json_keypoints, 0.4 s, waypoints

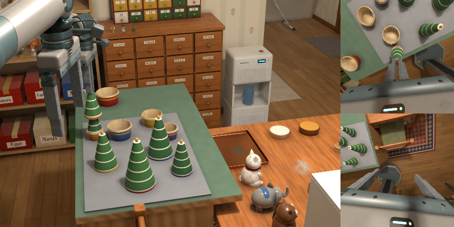R 511 -111 479, 0 0 -100, 0 -100 0, 128. L 323 561 227, -1 0 -100, 0 -100 0, 9. Base. Camera 874 -953 947, -14 87 -47, 99 14 -3
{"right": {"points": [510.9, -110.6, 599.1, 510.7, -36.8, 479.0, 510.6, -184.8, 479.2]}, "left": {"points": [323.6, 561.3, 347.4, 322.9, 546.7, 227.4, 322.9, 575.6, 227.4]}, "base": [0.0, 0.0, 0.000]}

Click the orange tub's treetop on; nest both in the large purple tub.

{"right": {"points": [510.9, -110.7, 599.1, 510.6, -36.7, 479.1, 510.5, -184.7, 479.2]}, "left": {"points": [322.3, 561.3, 280.9, 322.3, 551.1, 160.9, 322.3, 571.5, 160.9]}, "base": [0.0, -0.1, 0.000]}
